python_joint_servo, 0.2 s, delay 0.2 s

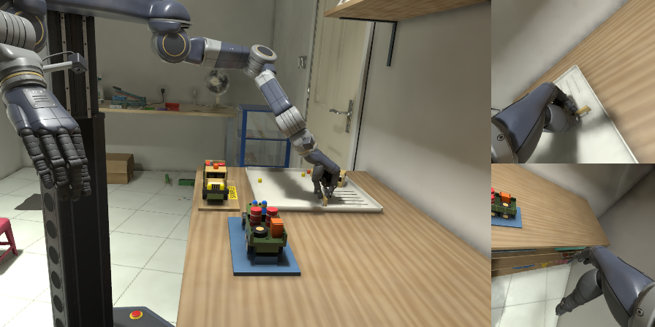R joints 79 41 -65 128 41 -98 17, 400 -287 203, 0 0 -100, 100 0 0, 96, tips 15 -12 123, 21 106 124, 4 106 125, -13 107 122, -28 104 102. L joints 59 81 -121 84 39 -54 97, 530 399 34, 0 0 -100, -74 -67 0, 0, tips 15 -39 124, 16 -55 125, 6 -44 71, -10 -40 63, -21 -39 57. Torso joints 629. Base. Camera 928 -538 387, -57 78 -27, 80 60 6
right.servo_j([1.386, 0.708, -1.136, 2.240, 0.711, -1.715, 0.289])
right.gripper.move(0.096)
right.move_thumb(0.015, -0.012, 0.123)
right.move_index(0.021, 0.106, 0.124)
right.move_middle(0.004, 0.106, 0.125)
right.move_ring(-0.013, 0.107, 0.122)
right.move_little(-0.028, 0.104, 0.102)
left.servo_j([1.037, 1.421, -2.108, 1.467, 0.680, -0.946, 1.689])
left.gripper.move(0.000)
left.move_thumb(0.015, -0.039, 0.124)
left.move_index(0.016, -0.055, 0.125)
left.move_middle(0.006, -0.044, 0.071)
left.move_ring(-0.010, -0.040, 0.063)
left.move_little(-0.021, -0.039, 0.057)
torso.move(0.629)
base.move(0.000, 0.000, 0.000)

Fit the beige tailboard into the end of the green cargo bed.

right.servo_j([1.391, 0.702, -1.143, 2.238, 0.705, -1.710, 0.284])
left.servo_j([1.010, 1.554, -2.043, 1.567, 0.808, -0.947, 1.552])
left.move_thumb(0.016, -0.048, 0.121)
left.move_index(0.017, -0.047, 0.122)
left.move_middle(0.006, -0.044, 0.067)
left.move_ring(-0.010, -0.040, 0.059)
left.move_little(-0.020, -0.039, 0.054)
torso.move(0.631)
